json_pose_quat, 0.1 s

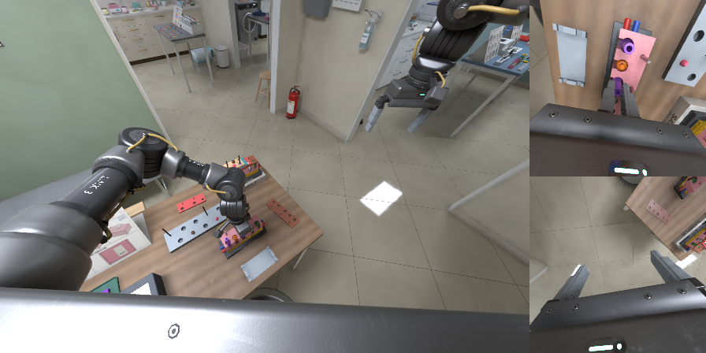R 561 -337 1315, 0 0 -100, 0 100 0, 110. L 395 111 924, 0 0 -100, 80 61 0, 12. Base. Camera 126 3 1621, 62 3 -78, 4 -100 0
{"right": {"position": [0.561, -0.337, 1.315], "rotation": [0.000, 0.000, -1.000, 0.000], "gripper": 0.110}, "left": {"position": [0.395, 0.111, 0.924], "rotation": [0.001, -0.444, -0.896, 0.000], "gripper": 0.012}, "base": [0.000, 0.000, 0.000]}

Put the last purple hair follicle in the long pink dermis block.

{"right": {"position": [0.560, -0.337, 1.315]}, "left": {"position": [0.395, 0.112, 0.924], "gripper": 0.027}}
